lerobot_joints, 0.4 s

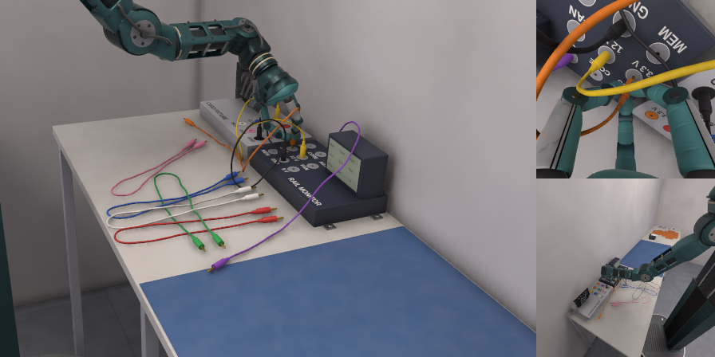R joints 13 31 56 -55 -79 -69, 571 -242 76, 27 -31 -91, 36 91 -21, 7, tips 0 -11 152, 11 6 151, -10 6 152. Torso joints 779. Base. Camera -589 -1072 677, 71 54 -45, 63 -77 6
{"j1.pos": 13.0, "j2.pos": 31.4, "j3.pos": 55.9, "j4.pos": -55.4, "j5.pos": -79.4, "j6.pos": -68.7, "grip.pos": 5, "thumb_x.pos": 0.0, "thumb_y.pos": -11.4, "thumb_z.pos": 151.9, "index_x.pos": 10.6, "index_y.pos": 6.1, "index_z.pos": 151.0, "middle_x.pos": -10.1, "middle_y.pos": 5.8, "middle_z.pos": 152.2, "t1.pos": 779.0, "forward.pos": 0.0, "left.pos": 0.0, "turn_left.pos": 0.0}

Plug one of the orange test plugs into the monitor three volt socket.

{"j1.pos": 13.1, "j2.pos": 32.2, "j3.pos": 51.9, "j4.pos": -55.8, "j5.pos": -77.5, "j6.pos": -66.0, "grip.pos": 0, "thumb_x.pos": 0.0, "thumb_y.pos": 4.5, "thumb_z.pos": 143.0, "index_x.pos": -6.3, "index_y.pos": -3.8, "index_z.pos": 140.0, "middle_x.pos": 9.9, "middle_y.pos": -6.2, "middle_z.pos": 138.2, "t1.pos": 778.8, "forward.pos": -0.1, "left.pos": 0.0, "turn_left.pos": 0.0}
